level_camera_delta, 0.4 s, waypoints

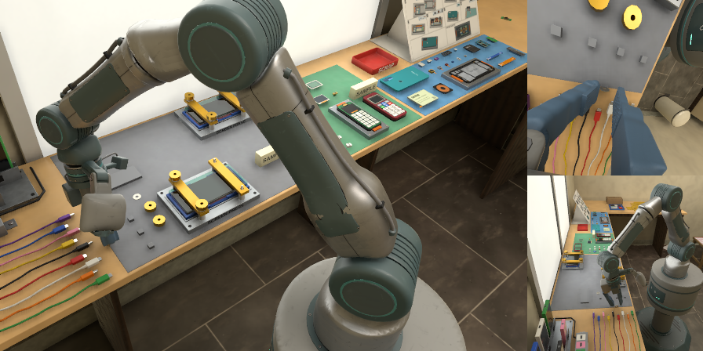R -258 722 577, 16 97 -20, 59 -26 -76, 26. Base. Camera 760, 4 68 73, 100 -6 0

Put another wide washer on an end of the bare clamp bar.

R496524503500500500495
